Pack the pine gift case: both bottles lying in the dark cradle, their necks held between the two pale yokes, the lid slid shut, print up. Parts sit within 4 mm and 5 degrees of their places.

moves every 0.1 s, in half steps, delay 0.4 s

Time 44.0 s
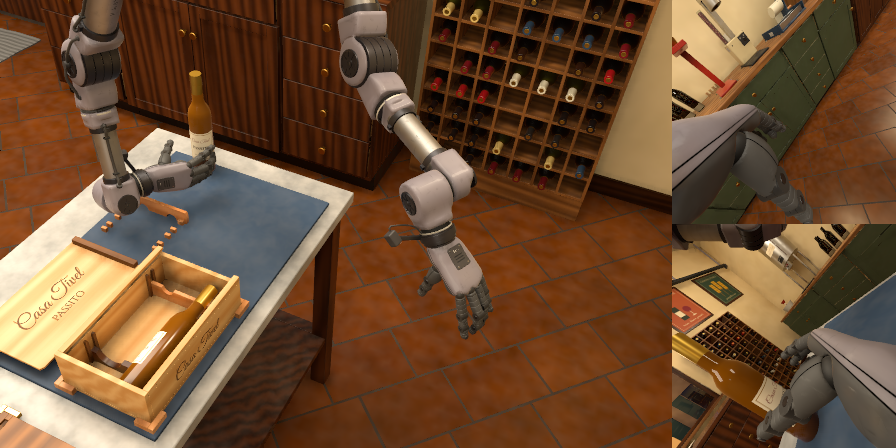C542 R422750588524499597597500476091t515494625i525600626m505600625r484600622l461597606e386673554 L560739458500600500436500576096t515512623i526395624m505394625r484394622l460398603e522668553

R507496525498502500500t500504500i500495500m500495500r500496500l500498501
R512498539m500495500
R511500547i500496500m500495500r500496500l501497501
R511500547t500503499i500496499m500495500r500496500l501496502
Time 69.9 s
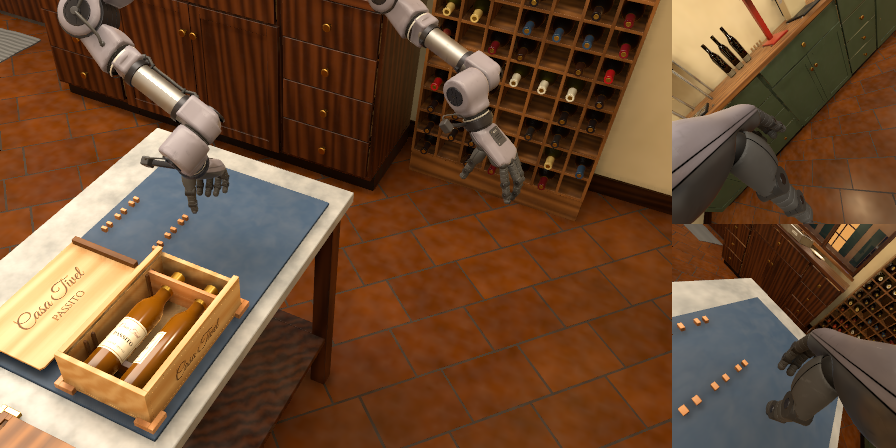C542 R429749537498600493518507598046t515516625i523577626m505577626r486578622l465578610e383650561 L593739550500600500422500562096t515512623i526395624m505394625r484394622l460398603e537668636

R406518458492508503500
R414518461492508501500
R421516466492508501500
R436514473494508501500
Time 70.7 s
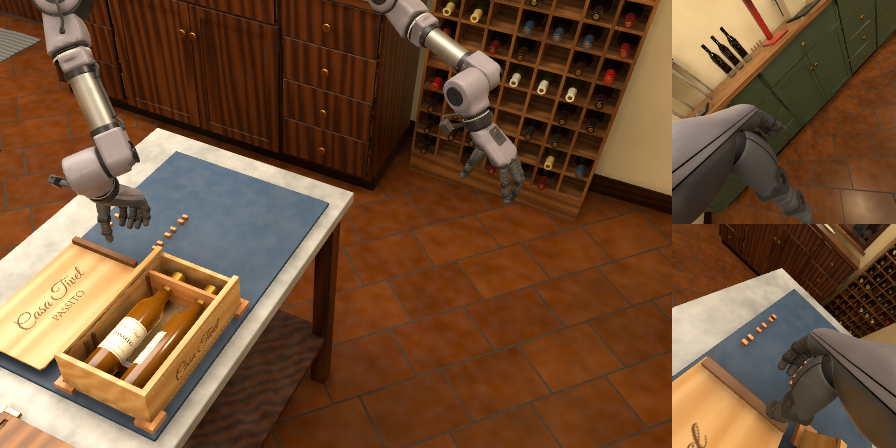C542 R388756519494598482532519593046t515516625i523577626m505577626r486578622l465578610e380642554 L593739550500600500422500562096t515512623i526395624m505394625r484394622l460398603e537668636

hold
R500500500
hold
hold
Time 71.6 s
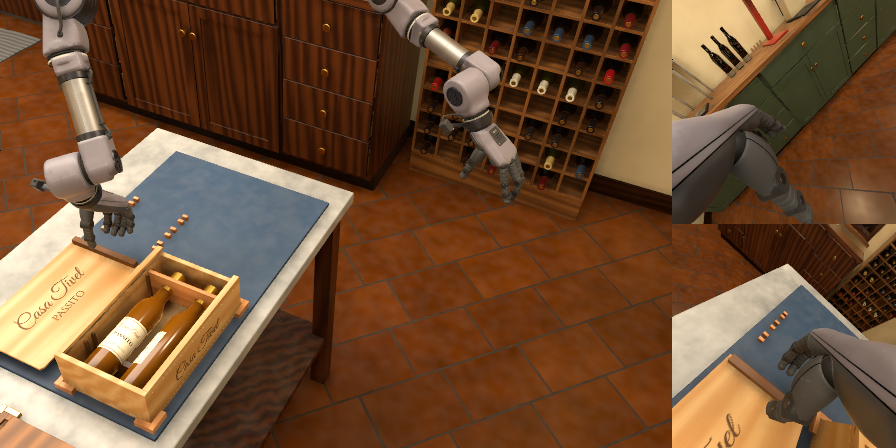C542 R385759517493598480532521592042t515518625i523575626m505575626r487576622l466577610e382644554 L593739550500600500422500562096t515512623i526395624m505394625r484394622l460398603e537668636

R500522500t500505500i499494500m500494500r501494500l501496500
R500510500t500505500i499494500m500494500r501494500l501496500
Rt500505500i499494500m500494500r501494500l501495500
Rt500505500i499494500m500494500r501494500l501495500
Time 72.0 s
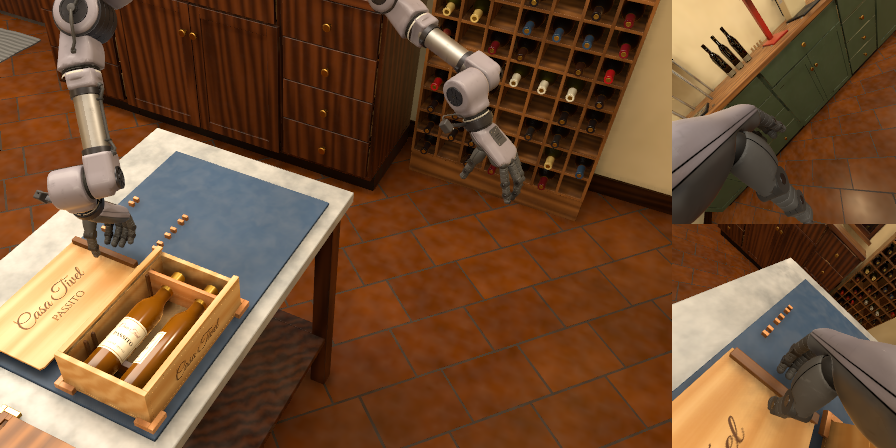C542 R385766517493598481533521592030t515523625i522568626m505569626r487569622l467572610e389654556 L593739550500600500422500562096t515512623i526395624m505394625r484394622l460398603e537668636

Rt500505500i499493500m500494500r501494500l501495500
Rt500506500i499493500m500494500r501494500l501494500
Rt500501499i500496499m500494499r501494499l501494500
Rt500503499m500499499r501494499l501494500
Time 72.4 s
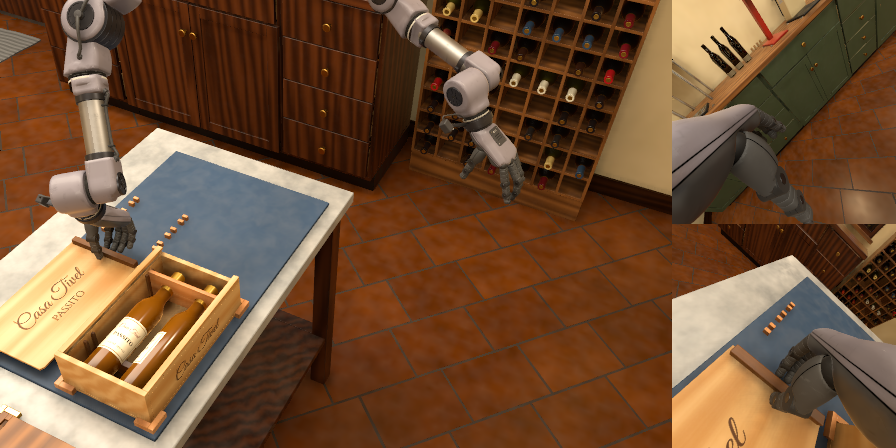C542 R385767517493598480532521592015t515530625i522560626m505560626r488561622l468566610e390655556 L593739550500600500422500562096t515512623i526395624m505394625r484394622l460398603e537668636

Rt501514496i499491497m500497498r501494500l502492500
Rt503526491i499487495m500496497l502491500
Rt504533486i499482493m500493497r500496498
Rr501493497
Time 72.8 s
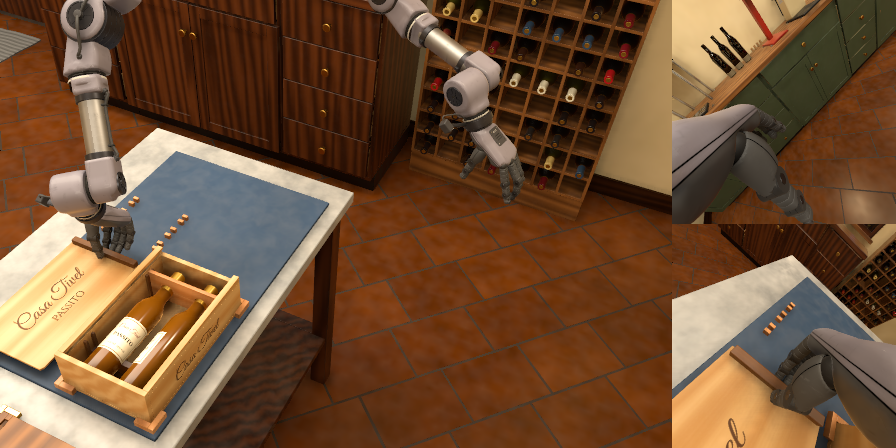C542 R385767517493598480532521592012t515530625i521557626m505556625r489554622l469559610e390655556 L593739550500600500422500562096t515512623i526395624m505394625r484394622l460398603e537668636

hold
Rt503531487r500494497
R500494500498500500500r501494497
R502486502
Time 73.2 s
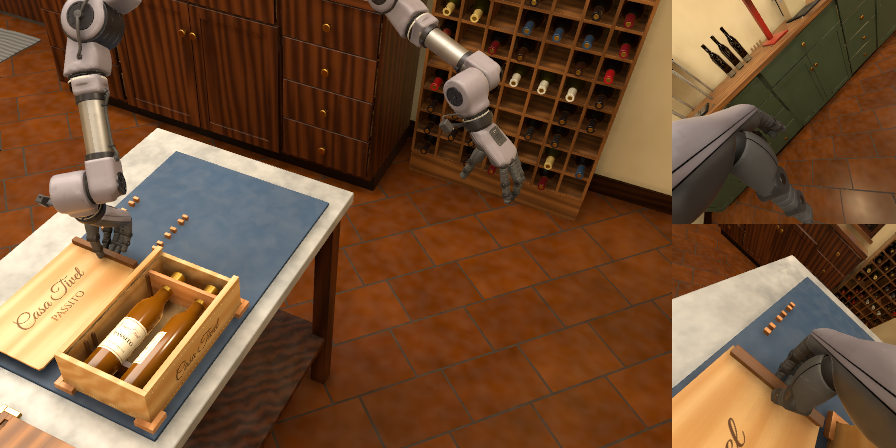C542 R385767517493598480532521592009t515532624i521557626m505556625r489553622l471551610e390655556 L593739550500600500422500562096t515512623i526395624m505394625r484394622l460398603e537668636

R503478510496500502500
R508474521496500504500
R517470534494500503500
R523468545492500503500
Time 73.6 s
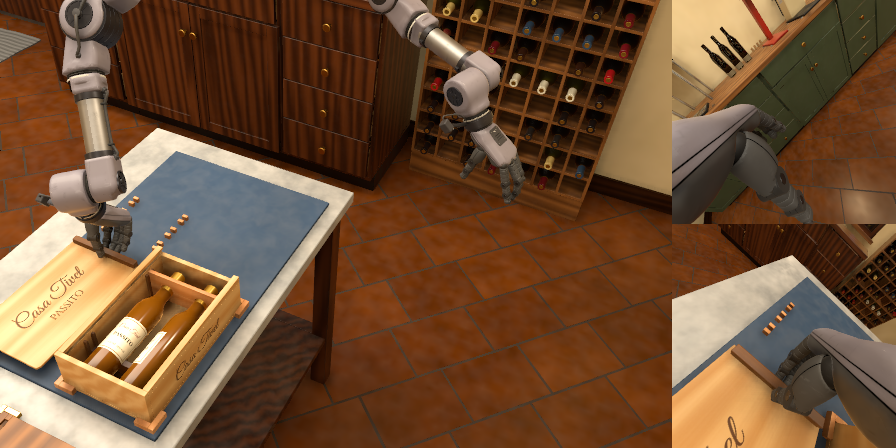C542 R386765518493598480532522592009t515532625i521557626m505555625r489553622l471551610e388653556 L593739550500600500422500562096t515512623i526395624m505394625r484394622l460398603e537668636

R530468559494498503500
R537470570494498503500
R544472575494500503500
R550476582494500503500
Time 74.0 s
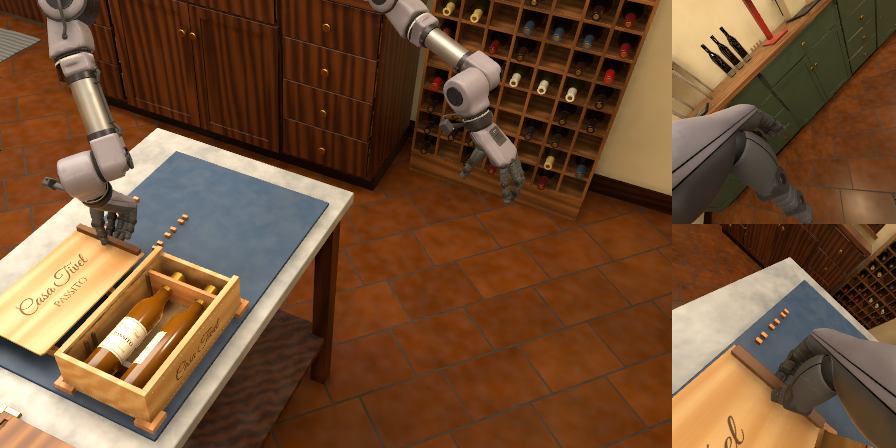C542 R390759526490596475531527591009t515532625i521557626m505555625r489552622l471551610e377642559 L593739550500600500422500562096t515512623i526395624m505394625r484394622l460398603e537668636

R554478580494500501500
R554482576494500501500
R559482574494500503500
R561484571496498504500
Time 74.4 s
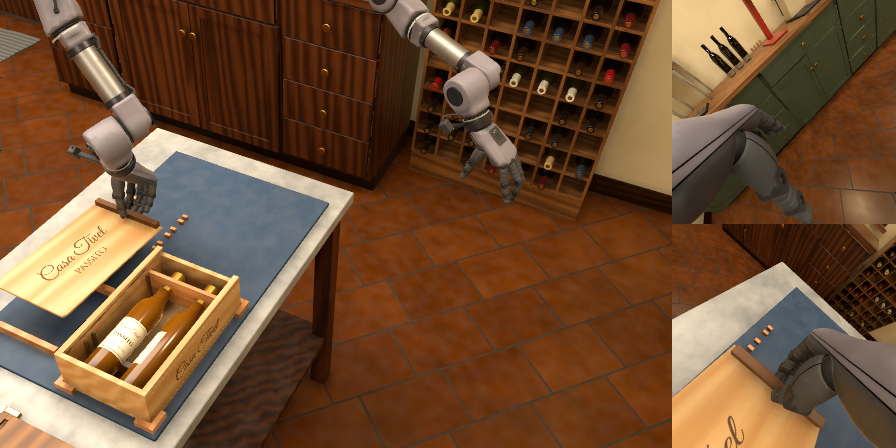C542 R400753543488595471530531590009t515532625i521557626m505555625r489552622l471551610e370633564 L593739550500600500422500562096t515512623i526395624m505394625r484394622l460398603e537668636

R567486569496498502500
R568488563496498502500m500495498
R572490560
R579492556498498502500
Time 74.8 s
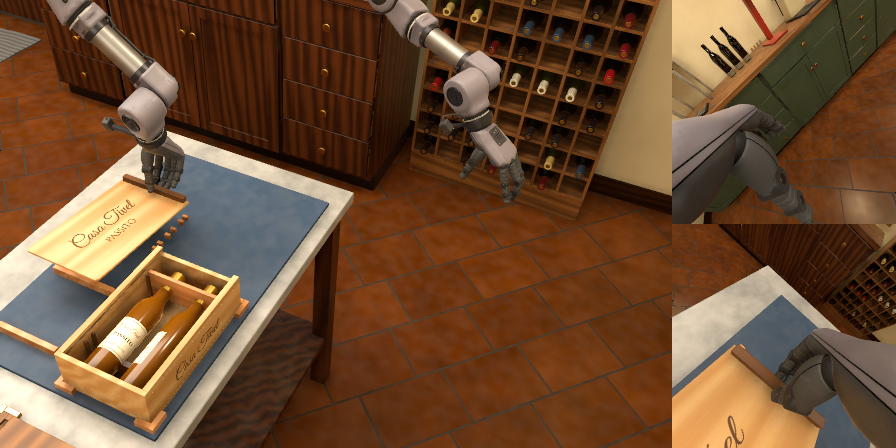C542 R411749557486594468529534589009t515532625i521557626m505555625r489552622l471551610e368638581 L593739550500600500422500562096t515512623i526395624m505394625r484394622l460398603e537668636

R584496547500496502500
R585500537500496500500
R588502525500496500500
R589506517502494500500
